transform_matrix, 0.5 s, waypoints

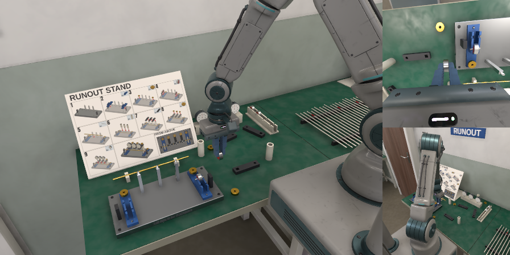R 382 252 116, 0 0 -100, -2 100 0, 11. Base. Camera -246 560 668, 79 -28 -55, -37 -93 -6
matrix: -1.000 -0.015 0.003 0.382 -0.015 1.000 -0.001 0.252 -0.003 -0.001 -1.000 0.116; gripper: 0.011
base: 0.000 0.000 0.000

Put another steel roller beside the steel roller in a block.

matrix: -1.000 -0.016 0.001 0.332 -0.016 1.000 0.001 0.329 -0.001 0.001 -1.000 0.102; gripper: 0.000
